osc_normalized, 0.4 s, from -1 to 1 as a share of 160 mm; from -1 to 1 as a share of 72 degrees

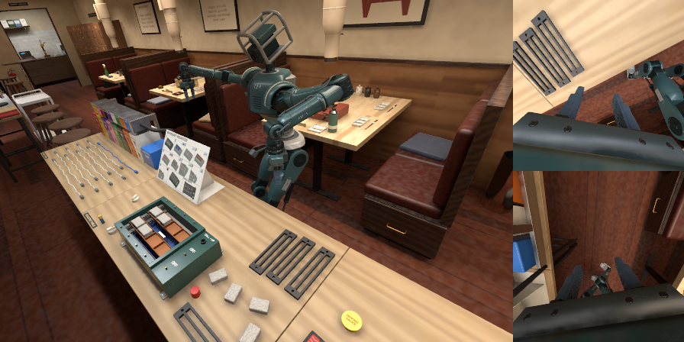R 435 -569 318, 0 0 -100, -69 -73 0, 58. L 223 535 240, 0 1 -100, -26 -97 0, 52. Base. Camera 513 1320 814, -22 -81 -54, -94 31 -9

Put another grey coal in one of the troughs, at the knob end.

[0.000, 0.000, 0.000, 0.000, 0.000, 0.000, -0.06, 0.000, 0.000, 0.000, 0.000, 0.000, 0.000, 0.05, -0.002, 0.158, 0.089]
